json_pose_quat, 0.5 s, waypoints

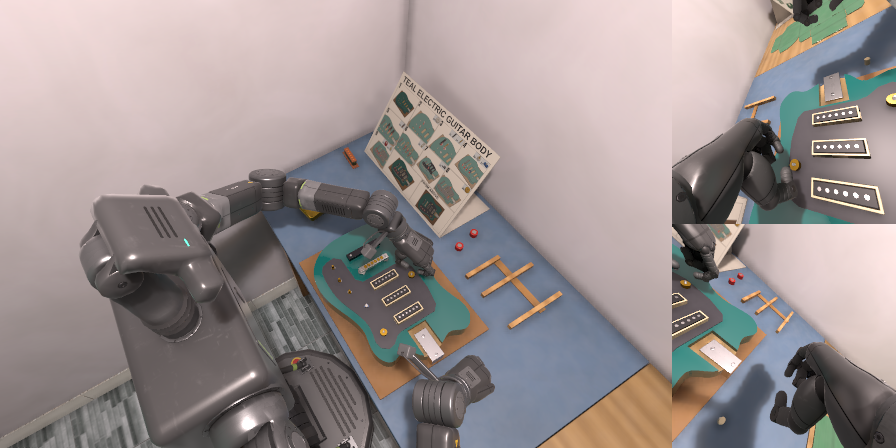R 379 -248 957, 0 0 -100, 100 8 0, 12, tips 18 28 106, 17 66 107, 7 44 74, -10 40 66, -21 39 60. L 473 35 906, 0 0 -100, -50 87 0, 12, tips 17 -28 106, 17 -66 107, 6 -43 74, -10 -40 66, -22 -39 60. Base. Camera 126 -319 1890, 21 50 -84, 86 -51 -9
{"right": {"position": [0.379, -0.248, 0.957], "rotation": [0.002, -0.677, -0.736, -0.001], "gripper": 0.012, "thumb": [0.018, 0.028, 0.106], "index": [0.017, 0.066, 0.107], "middle": [0.007, 0.044, 0.074], "ring": [-0.010, 0.040, 0.066], "little": [-0.021, 0.039, 0.060]}, "left": {"position": [0.473, 0.035, 0.906], "rotation": [0.002, 0.259, -0.966, -0.001], "gripper": 0.012, "thumb": [0.017, -0.028, 0.106], "index": [0.017, -0.066, 0.107], "middle": [0.006, -0.043, 0.074], "ring": [-0.010, -0.040, 0.066], "little": [-0.022, -0.039, 0.060]}, "base": [0.000, 0.000, 0.000]}

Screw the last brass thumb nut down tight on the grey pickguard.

{"right": {"ring": [-0.010, 0.041, 0.065], "little": [-0.021, 0.040, 0.059]}, "left": {"position": [0.472, 0.035, 0.870], "rotation": [0.003, 0.260, -0.966, -0.002], "ring": [-0.010, -0.041, 0.066], "little": [-0.021, -0.039, 0.060]}}
